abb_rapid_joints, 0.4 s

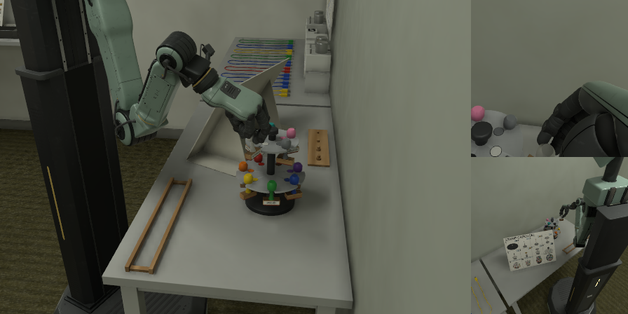R joints 19 8 135 31 -106 3, 522 -8 255, 4 34 -94, 100 5 6, 17, tips 19 36 148, 30 72 150, 8 72 150, -13 51 67. Torso joints 688. Base. Camera 1007 -879 728, -46 75 -47, 86 52 0
MoveAbsJ [19.4,8.5,135.2,30.9,-106.5,2.7], vmax, fine, tool0;
g_MoveTo 16.7;
Set_thumb [18.9,36.2,148.1];
Set_index [30.4,72.1,149.8];
Set_middle [7.9,71.9,149.9];
Set_ring [-13.4,51.4,66.9];
Set_torso [687.6];
Set_base [0.0,0.0,0.0];

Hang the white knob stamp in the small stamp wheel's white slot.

MoveAbsJ [16.6,5.0,133.6,25.2,-103.2,6.2], vmax, fine, tool0;
g_MoveTo 1.8;
Set_thumb [18.8,44.5,146.0];
Set_index [29.5,66.7,148.1];
Set_middle [7.8,67.7,148.2];
Set_ring [-13.4,51.5,66.8];
